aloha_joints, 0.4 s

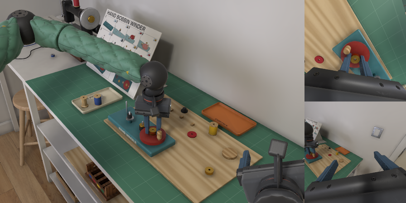R joints 14 56 20 138 -114 60 -10, 626 -396 300, 89 42 -17, 45 -79 43, 110. L joints 103 33 -103 109 -82 81 -71, 713 39 63, 0 0 -100, -58 81 0, 26. Torso joints 498. Camera 129 -547 716, 59 60 -54, 71 -70 1
[1.798, 0.576, -1.793, 1.898, -1.423, 1.415, -1.232, 0.24, 0.236, 0.973, 0.353, 2.410, -1.987, 1.047, -0.171, 1.00, 0.498]

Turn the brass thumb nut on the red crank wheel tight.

[1.827, 0.570, -1.828, 1.897, -1.404, 1.389, -0.599, 0.37, 0.236, 0.973, 0.354, 2.411, -1.986, 1.047, -0.171, 1.00, 0.498]
